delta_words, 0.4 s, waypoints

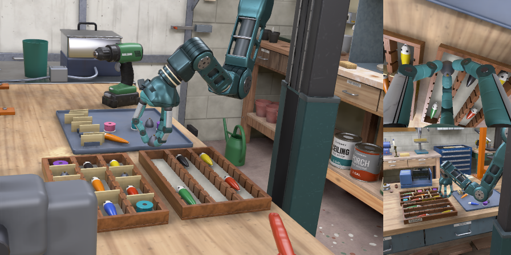R -64 420 1204, -10 99 -3, 99 10 13, 20, tips 0 -18 152, 16 9 152, -16 9 152. Base. Camera 490, 2 30 95, 100 -8 0

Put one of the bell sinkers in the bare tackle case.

R right 39 down 2 near 64 tipaway 1 ccw 13 tipleft 1 close 15t500511494i483492491m516493492 B500500500
